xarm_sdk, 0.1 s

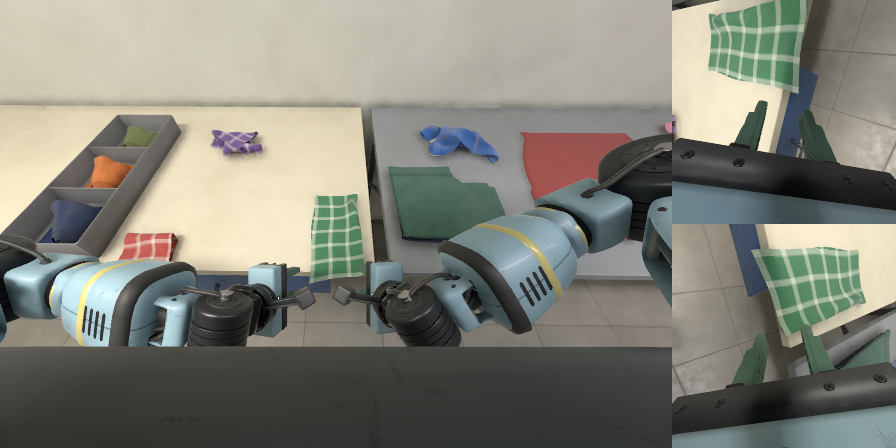R 369 -58 868, 59 25 -77, 79 0 61, 40. L 365 88 869, 60 -27 -76, -79 0 -62, 40. Base. Head 0 54. Camera 164 0 1351, 59 0 -81, 0 -100 0
right.set_servo_cartesian([369.4, -57.6, 868.0, 141.6, -11.1, 98.9])
right.set_gripper_position(307)
left.set_servo_cartesian([365.2, 87.9, 868.6, -140.7, -12.4, -99.9])
left.set_gripper_position(307)
base.move(0.0, 0.0, 0.0)
head.move(0.0, 53.9)

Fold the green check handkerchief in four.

right.set_servo_cartesian([369.0, -58.1, 867.0, 140.9, -11.0, 99.0])
left.set_servo_cartesian([364.9, 87.9, 867.6, -139.9, -12.3, -100.0])
base.move(-0.1, 0.0, 0.0)
